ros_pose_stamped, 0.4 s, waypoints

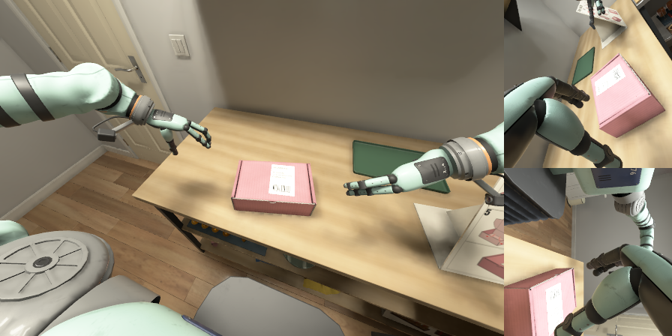R 402 -108 218, 31 49 -82, -68 71 16, 80, tips 12 -7 104, 18 86 105, 3 86 105. L 383 308 218, 8 -16 -98, -44 88 -18, 80, tips 13 7 104, 18 -85 106, 3 -85 105. Base. Head 21 42. Camera 138 30 511, 60 26 -76, 35 -93 -5
right_pose: {position: {x: 0.4016, y: -0.1081, z: 0.2176}, orientation: {x: -0.333, y: 0.893, z: 0.182, w: 0.241}}
right_gripper: {position: 0.0798}
right_thumb: {thumb_x: 0.0123, thumb_y: -0.0066, thumb_z: 0.1044}
right_index: {index_x: 0.0179, index_y: 0.0857, index_z: 0.1054}
right_middle: {middle_x: 0.0030, middle_y: 0.0858, middle_z: 0.1054}
left_pose: {position: {x: 0.3829, y: 0.3083, z: 0.2180}, orientation: {x: -0.227, y: 0.970, z: -0.085, w: 0.022}}
left_gripper: {position: 0.0798}
left_thumb: {thumb_x: 0.0129, thumb_y: 0.0070, thumb_z: 0.1043}
left_index: {index_x: 0.0181, index_y: -0.0853, index_z: 0.1055}
left_middle: {middle_x: 0.0032, middle_y: -0.0855, middle_z: 0.1054}
base: {forward: 0.0000, left: 0.0000, turn_left: 0.000}
head: {pan: 0.363, tilt: 0.738}

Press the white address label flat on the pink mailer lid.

finished: true
